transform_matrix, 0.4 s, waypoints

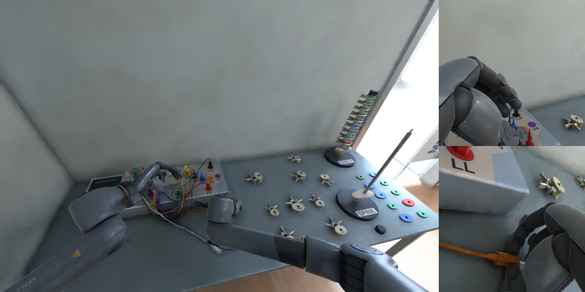R 556 -26 -2, 0 -1 -100, 89 -46 0, 1, tips 17 34 106, 25 58 107, 6 44 72, -13 40 64. L 512 144 243, 32 -67 -67, -93 -11 -34, 22, tips 16 -28 124, 25 -66 125, 6 -67 124, -13 -40 66. Base. Camera 137 3 668, 80 2 -61, 3 -100 0
right matrix: 0.458 0.889 -0.001 0.556 0.889 -0.458 -0.012 -0.026 -0.011 0.005 -1.000 -0.002; gripper: 0.001; thumb: 0.017 0.034 0.106; index: 0.025 0.058 0.107; middle: 0.006 0.044 0.072; ring: -0.013 0.040 0.064
left matrix: -0.156 -0.934 0.321 0.512 -0.738 -0.105 -0.666 0.144 0.656 -0.341 -0.673 0.243; gripper: 0.022; thumb: 0.016 -0.028 0.124; index: 0.025 -0.066 0.125; middle: 0.006 -0.067 0.124; ring: -0.013 -0.040 0.066
base: 0.000 0.000 0.000

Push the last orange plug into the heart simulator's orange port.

right matrix: 0.410 0.912 -0.033 0.555 0.910 -0.406 0.091 -0.021 0.070 -0.067 -0.995 0.043; gripper: 0.000; thumb: 0.019 0.044 0.102; index: 0.024 0.048 0.104; middle: 0.006 0.044 0.067; ring: -0.013 0.040 0.059
left matrix: -0.157 -0.934 0.321 0.516 -0.738 -0.105 -0.666 0.132 0.656 -0.341 -0.673 0.239; thumb: 0.017 -0.028 0.124; index: 0.025 -0.066 0.124; middle: 0.006 -0.066 0.124
